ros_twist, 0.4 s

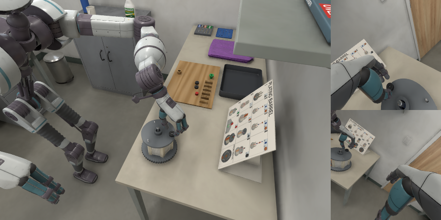R 515 -496 340, 0 0 -100, 100 0 0, 119, tips 21 -14 152, 30 130 154, 6 130 155. L 796 -94 178, -1 -1 -100, -97 26 0, 32, tips 22 -32 153, 34 -84 155, 9 -84 154. Base. Camera 915 -585 844, -20 65 -73, 96 27 -2

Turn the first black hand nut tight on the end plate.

right_twist: {linear: {x: 0.000, y: 0.000, z: 0.000}, angular: {x: 0.00, y: 0.00, z: 0.00}}
right_gripper: {position: 0.119}
right_thumb: {thumb_x: 0.000, thumb_y: 0.000, thumb_z: 0.000}
right_index: {index_x: 0.000, index_y: 0.000, index_z: 0.000}
right_middle: {middle_x: 0.000, middle_y: 0.000, middle_z: 0.000}
left_twist: {linear: {x: 0.000, y: -0.002, z: -0.005}, angular: {x: 0.01, y: 0.01, z: 1.62}}
left_gripper: {position: 0.032}
left_thumb: {thumb_x: 0.000, thumb_y: 0.000, thumb_z: 0.000}
left_index: {index_x: 0.000, index_y: 0.000, index_z: 0.000}
left_middle: {middle_x: 0.000, middle_y: 0.000, middle_z: 0.000}
cmd_vel: {linear: {x: 0.000, y: 0.000}, angular: {z: 0.000}}
